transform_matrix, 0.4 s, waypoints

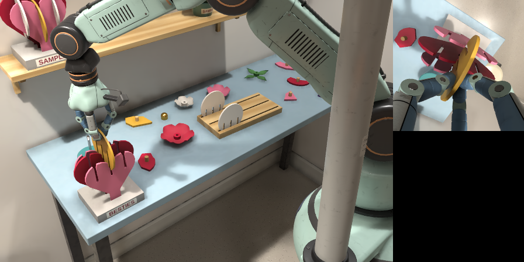R 469 356 983, -2 -5 -100, 2 100 -5, 2, tips 0 -12 147, 6 4 145, -5 5 146. Base. Camera -262 655 1545, 62 -52 -59, -64 -77 1
matrix: -1.000 0.022 -0.016 0.469 0.023 0.998 -0.050 0.356 0.014 -0.050 -0.999 0.983; gripper: 0.002; thumb: 0.000 -0.012 0.147; index: 0.006 0.004 0.145; middle: -0.005 0.005 0.146
base: 0.000 0.000 0.000

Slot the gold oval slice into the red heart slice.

matrix: -1.000 0.022 -0.017 0.469 0.022 0.998 -0.050 0.355 0.016 -0.051 -0.999 0.999; gripper: 0.016; thumb: 0.000 -0.019 0.146; index: 0.013 0.008 0.146; middle: -0.014 0.008 0.146
